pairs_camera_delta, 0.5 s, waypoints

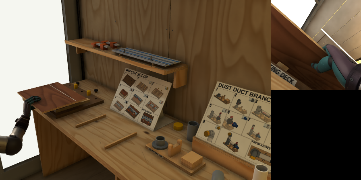R -642 60 1793, 70 -51 50, -31 -85 -43, 7, tips 16 31 124, 20 54 124, 4 52 124, -12 50 121, -27 52 109. Base. Camera 811, -1 -93 -37

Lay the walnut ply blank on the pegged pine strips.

position x=-44 y=-2 z=+59 rotation rx=+1.0 ry=+0.3 rz=-0.9 grip=-7 thumb thumb_x=-1 thumb_y=+36 thumb_z=-16 index index_x=+0 index_y=-9 index_z=-4 middle middle_x=+0 middle_y=-3 middle_z=-1 ring ring_x=+0 ring_y=-4 ring_z=-3 little little_x=+0 little_y=+0 little_z=+0 | base forward=+0 left=+0 turn_left=+0.0
